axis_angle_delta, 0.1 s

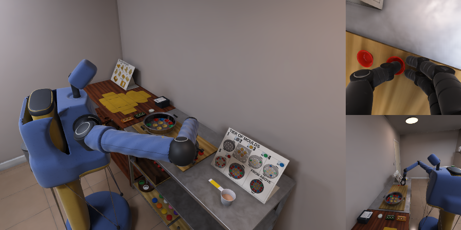R 714 -319 35, 21 11 -97, -88 -42 -24, 7, tips 0 -16 176, 15 14 177, -15 14 178. Base. Camera 60 -1252 1093, 39 76 -52, 90 -44 2

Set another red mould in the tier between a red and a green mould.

position: 0.0 0.0 -0.1; rotation: 0.98 -0.09 0.17 0.1; gripper: 0.1; thumb: 0.0 0.4 0.0; index: 0.0 -0.4 0.0; middle: 0.0 -0.4 0.0
base: 0.0 0.0 0.0
